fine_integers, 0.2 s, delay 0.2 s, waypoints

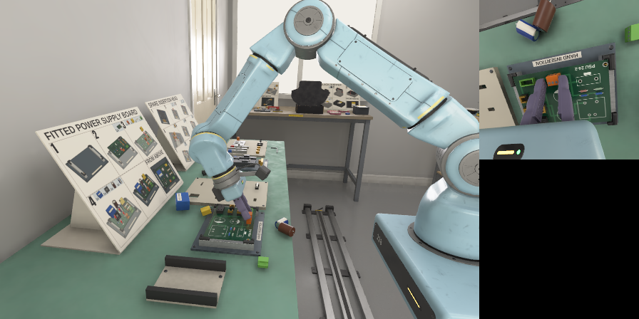R 496 -66 46, -47 -1 -88, 0 100 -1, 21. Camera 433 579 383, 12 -95 -29, -99 -13 2
49555,-6612,4626,-20,-26524,91,2063

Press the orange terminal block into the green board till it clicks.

49552,-6621,5226,-30,-26539,97,1921
